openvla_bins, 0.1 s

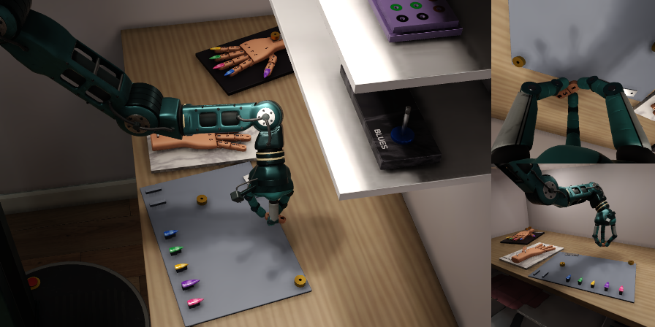R 54 113 1677, 0 70 72, -13 -71 69, 19, tips 0 -17 152, 15 8 152, -16 9 152. Base. Camera 1389, 0 -70 -72

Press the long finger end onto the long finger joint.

128 128 128 128 128 128 7 128 128 128 128 128 128 128 128 128 128 128 128
